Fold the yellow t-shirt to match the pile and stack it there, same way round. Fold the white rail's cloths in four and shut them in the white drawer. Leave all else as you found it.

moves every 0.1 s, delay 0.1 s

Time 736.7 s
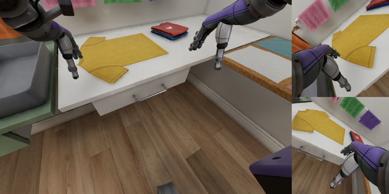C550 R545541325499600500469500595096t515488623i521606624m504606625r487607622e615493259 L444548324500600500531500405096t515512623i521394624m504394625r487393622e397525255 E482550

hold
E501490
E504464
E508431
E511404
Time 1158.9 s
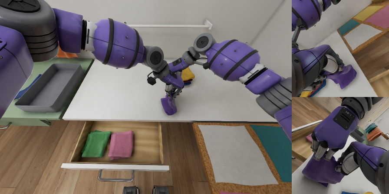C552 R531594347500600500400500500004t517530624i521550626m503549626r488547622e591551287 L531595327500600500400500500000t514457624i521445626m505446625r487451622e446515303 E500552

R505475498 L505476498
R504476498 L504477498
R504478499 L503478499
R502481499 L503480499
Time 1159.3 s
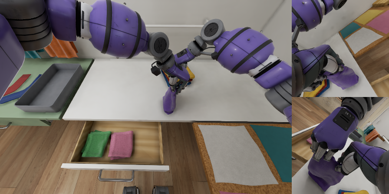C552 R534583347500600500400500500004t517530624i521550626m503549626r488547622e593547287 L533583326500600500400500500000t514457624i521445626m505446625r487451622e446509301 E500552

R501483499 L502483499
R501486499 L501487498
R501492499 L500492499
hold
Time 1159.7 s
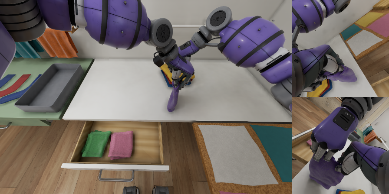C552 R534577346500600500400500500004t517530624i521550626m503549626r488547622e594544287 L534577326500600500400500500000t514457624i521445626m505446625r487451622e446506300 E500552

hold
hold
hold
L500500500500500501500
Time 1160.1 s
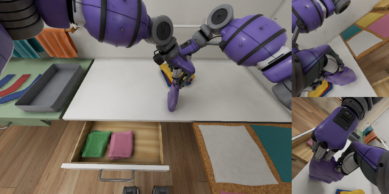C552 R534577346500600500400500500004t517530624i521550626m503549626r488547622e594544287 L534577326500600500400500500000t514457624i521445626m505446625r487451622e446506300 E500552

hold
hold
hold
hold
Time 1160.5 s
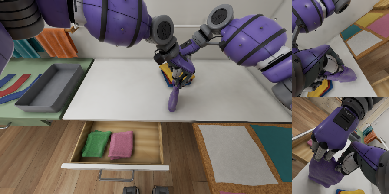C552 R534577346500600500400500500004t517530624i521550626m503549626r488547622e594544287 L534577326499600500400499500000t514457624i521445626m505446625r487451622e446505300 E500552

hold
hold
hold
hold
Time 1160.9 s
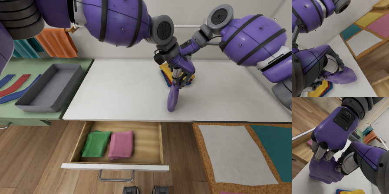C552 R534577346500600500400500500004t517530624i521550626m503549626r488547622e594544287 L534577326499600500400499500000t514457624i521445626m505446625r487451622e446505300 E500552

hold
hold
hold
hold
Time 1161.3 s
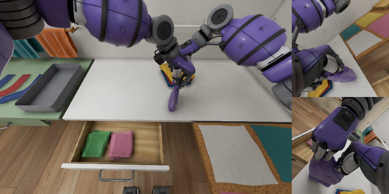C552 R534577346500600500400500500004t517530624i521550626m503549626r488547622e594544287 L534577326499600500400499500000t514457624i521445626m505446625r487451622e446505300 E500552

hold
hold
hold
hold
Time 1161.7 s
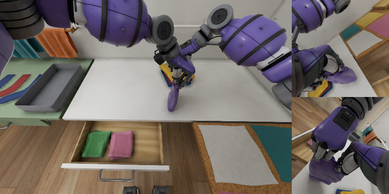C552 R534577346500600500400500500004t517530624i521550626m503549626r488547622e594544287 L534577326499600500400499500000t514457624i521445626m505446625r487451622e446505300 E500552

hold
hold
hold
hold
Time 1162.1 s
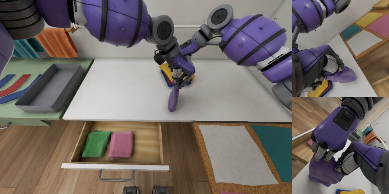C552 R534577346500600500400500500004t517530624i521550626m503549626r488547622e594544287 L534577326499600500400499500000t514457624i521445626m505446625r487451622e446505300 E500552

hold
hold
hold
hold
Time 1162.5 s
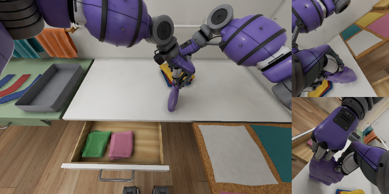C552 R534577346500600500400500500004t517530624i521550626m503549626r488547622e594544287 L534577326499600500400499500000t514457624i521445626m505446625r487451622e446505300 E500552

hold
hold
Le502494498
Le508486496
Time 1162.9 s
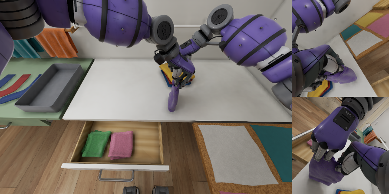C552 R534577346500600500400500500004t517530624i521550626m503549626r488547622e594544287 L534578326499600500400499500000t514457624i521445626m505446625r487451622e447505300 E500552

Le510481494
Le512481494
Re501499499 Le512483494
Le512484493
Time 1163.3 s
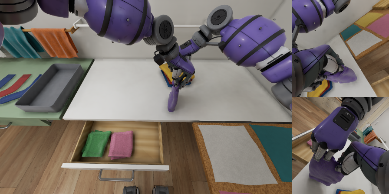C552 R534577346500600500400500500004t517530624i521550626m503549626r488547622e594544287 L534578326499600500400499500000t514457624i521445626m505446625r487452622e452498298 E500552

R499499498 L499499497
R499493495 L498493495
R498492492 L497490492
R497492491 L497490490
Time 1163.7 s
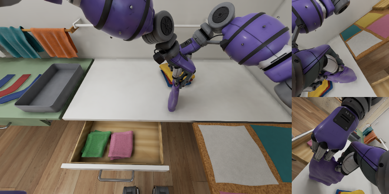C552 R534575344500600500400500500004t517530624i521550626m503549626r488547622e595543286 L533574323499600500400499500000t514457624i521445626m505446625r487451622e452492295 E500552

R496493490 L497491490
R496495489 L496493489
R495497488 L494496488
R494499487 L493499486
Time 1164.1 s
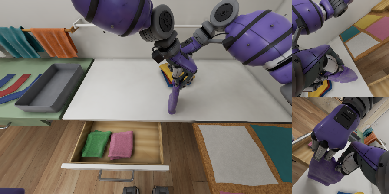C552 R532573339501600500400501500004t517530624i521550626m503549626r488547622e597543285 L532572319499600500400499500000t514457624i521445626m505446625r487451622e450488293 E500552

R492500485 L492501485
R490501484 L491500484
R489501483 L489500483
R488502483 L488500482
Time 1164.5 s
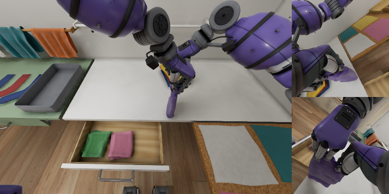C552 R527573332501600500400501500004t517530624i521550626m503549626r488547622e599544283 L527572311499600500400499500000t514457624i521445626m505446625r487452622e447484290 E500552

R487502482 L487501481
R486502481 L486501481
R485502482 L485501481499500500500
R485502482 L485501481
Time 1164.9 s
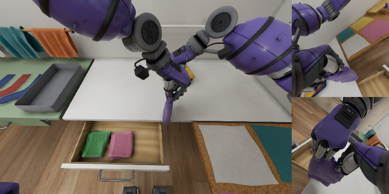C552 R522574325501600500400501500004t517530624i521550626m503549626r488547622e600545282 L522573304499600500400499500000t514457624i521445626m505446625r487451622e442480287 E500552

R485502483 L485502482
R485503483 L485502482
R485504483 L485503483
R484505483 L484504484
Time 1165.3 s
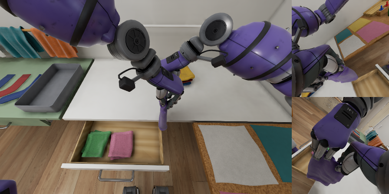C552 R516575317501600500400501500004t517530624i521550626m503549626r488547622e600546282 L516574297499600499400499500000t514457624i521445626m505446625r487451622e438477284 E500552

R484505485 L484505484
R485506486 L484505484
R486506487 L485506486
R486507487 L486507487
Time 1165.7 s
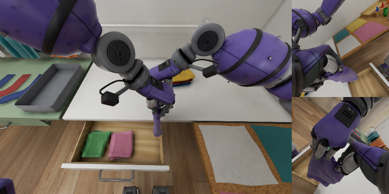C552 R509578311500600500400500500004t517530624i521550626m503549626r488547622e598548283 L509576290499600499400499500000t514457624i521445626m505446625r487451622e434476281 E500552

R487507488 L487507488
R488507489 L488507488
R489508490 L489508489
R491509491 L491508491
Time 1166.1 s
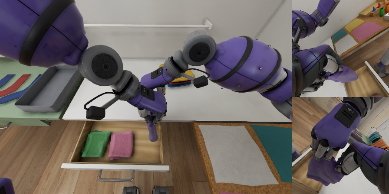C552 R503581305500600500400500500004t517530624i521550626m503549626r488547622e595550284 L503580285499600499400499500000t514457624i521445626m505446625r487451622e431476280 E500552

R492509492 L492509492
R492509493 L492509492
R493509494 L493508493
R494508495 L494508494e496505504
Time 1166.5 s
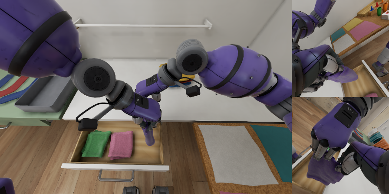C552 R500585303500600500400500500004t517530624i521550626m503549626r488547622e594552284 L500583282499600499400499500000t514457624i521445626m505446625r487451622e431477281 E500552

R496505497 L496506497e495505504
hold
R500501500
hold
